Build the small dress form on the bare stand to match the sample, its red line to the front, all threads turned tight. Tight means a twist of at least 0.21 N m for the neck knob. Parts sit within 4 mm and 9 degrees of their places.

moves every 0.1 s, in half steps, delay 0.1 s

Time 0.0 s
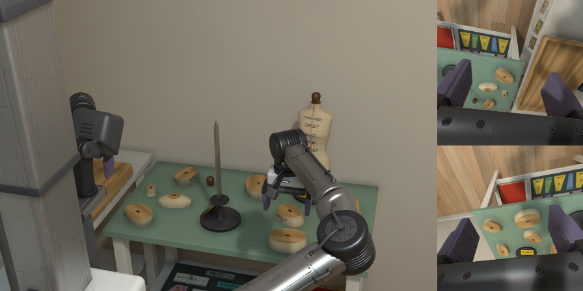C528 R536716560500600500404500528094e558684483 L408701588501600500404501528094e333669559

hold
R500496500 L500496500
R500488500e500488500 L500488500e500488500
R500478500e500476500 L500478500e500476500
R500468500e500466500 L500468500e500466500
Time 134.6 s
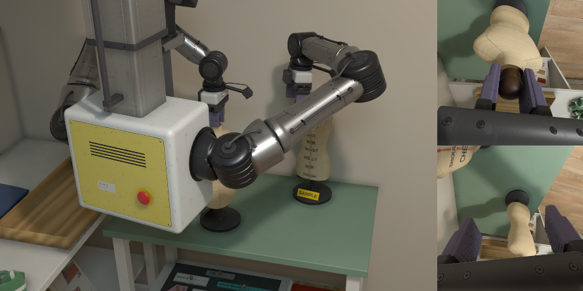C528 R552687660490599499516500401086e582637584 L491697650500600500464500407028e423606661

L500500500500608500500
L500500500500616500500
L500500500498618499500e486544539
L500500500497616501500
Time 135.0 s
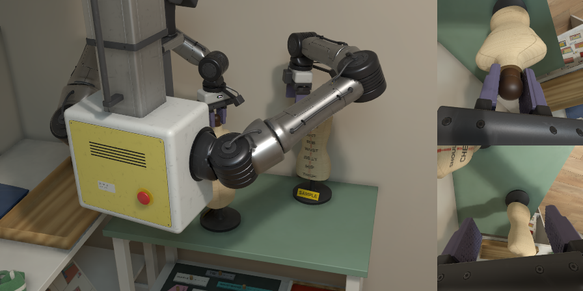C528 R552687661490599499516500401086e582637584 L491697650500600501411500455028e420614669

L498500499499616502500
L498500499499616502500e493538529
L498498499499616502500
L498500499499616502500e495536521
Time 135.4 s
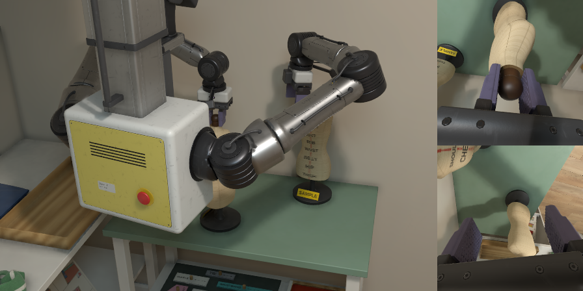C528 R552687661490599499516500401086e582637584 L491697650501600500408500539028e418623676

L497500501499616502500
L497500501499616502500e498534518
L497500501499616502500
L497500501499618502500
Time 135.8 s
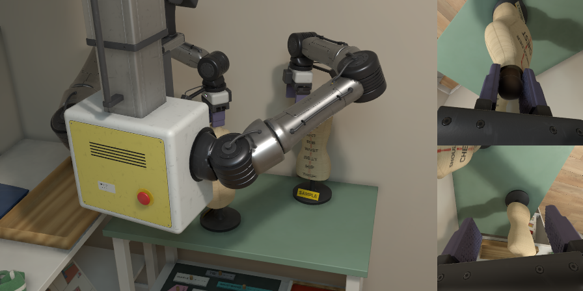C528 R552687660490599499516500401086e582637584 L491697650500600500471500596028e417631681

L497500501500618500500e498530513
L497500501500616500500
L499500502499616502500
L499500502499618502500e502526508
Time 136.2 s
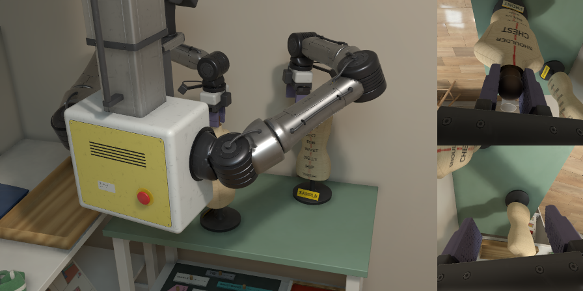C528 R552687660490599499516500401086e582637584 L491697650500600500555500583028e417638684

L499500502500618500500
L500500500500618500500
L500500500499618502500e503524507
L502500501499618502500
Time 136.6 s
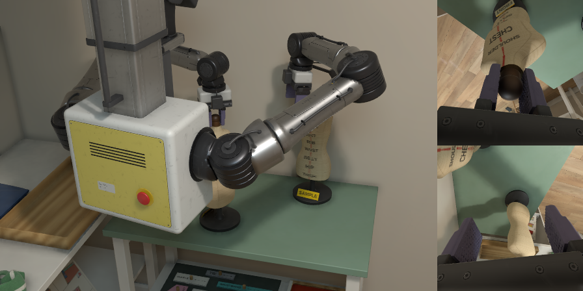C528 R552687660490599499516500401086e582637584 L490697650500600500599500511028e417644686

L502500501499618502500e507522504
L503500499500618500500
L503500499500620500500
L501500498498618499500e502520504
